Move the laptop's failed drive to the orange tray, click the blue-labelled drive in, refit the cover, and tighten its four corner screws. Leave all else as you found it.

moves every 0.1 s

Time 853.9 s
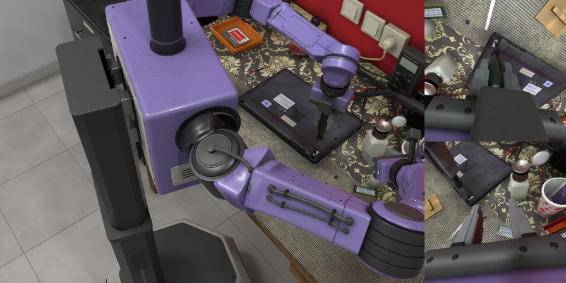C551 R598728430492558581599500510042e561648331 L570734458499600499420500560023e518679525

L500502500500585499500
L500502500500584499500e504481502
L501502500500584499500
L501502500500584499500
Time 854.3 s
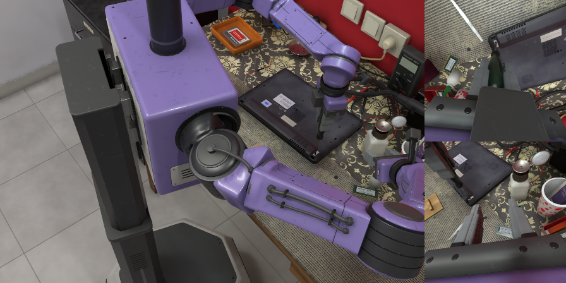C551 R598728430492558581599500510042e561648331 L570734458499600499485501599023e520672526

L501502500499585499500
L500502500499585499500
L500502500499585499500
L500502500500585499500e503483498
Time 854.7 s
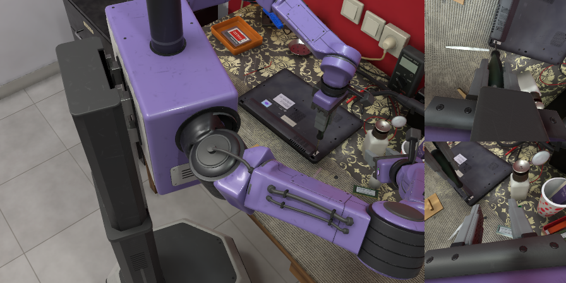C551 R598728430492558581599500510042e561648331 L570734458499600499576501565023e521665526

L500502500500585499500
L500502500500585499500
L500502500500584499500
L500502500500584500500
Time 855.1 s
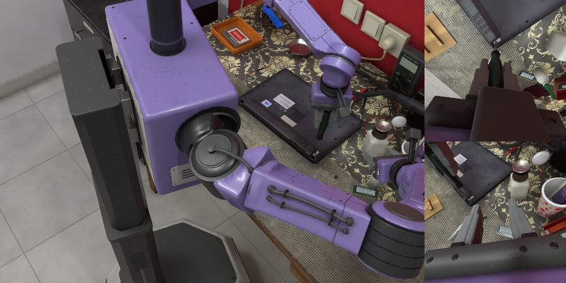C551 R598728430492558581599500510042e560648331 L569734458499600500598501481023e522660525

L501502500500585500500e501487498
L501502500500585500500
L501502500499585500500
L500502500499581499500
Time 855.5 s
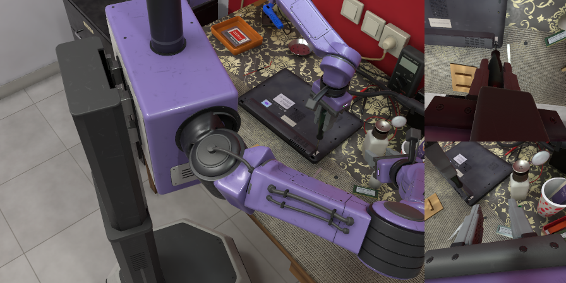C551 R598728430492558581599500510042e561648331 L570734459499600500547500411023e522656524

L500502500499560499500
hold
L500502500500515500500
hold
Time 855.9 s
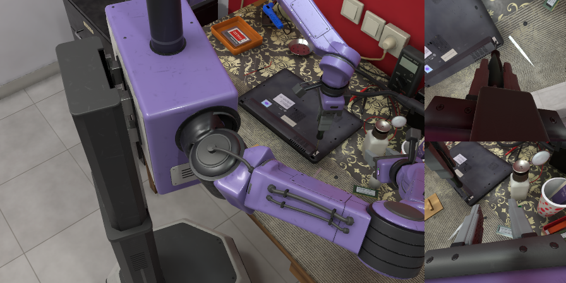C551 R598728430492558581599500510042e561648331 L569734459500600500498500400023e522653523

L500502500500502500500
hold
L500501500
L500499500
